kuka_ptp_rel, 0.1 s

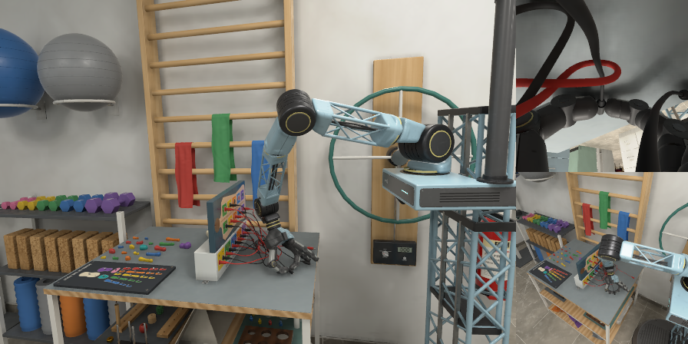R joints -22 72 -38 107 -113 -60 -97, 554 -18 808, -33 29 -90, -80 -59 11, 7, tips 0 -17 157, 30 118 162, 0 13 160, -30 117 163. Torso joints 664. Camera 542 1211 1394, 10 -98 -15, -99 -10 -4

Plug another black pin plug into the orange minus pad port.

PTP_REL {A1 -0.13, A2 -0.43, A3 -0.21, A4 0.27, A5 -0.28, A6 -0.16, A7 0.11}
GRIP(0.0)
SET_index({index_x 0.0, index_y -1.9, index_z 1.6})
SET_ring({ring_x 0.0, ring_y -2.1, ring_z 1.7})
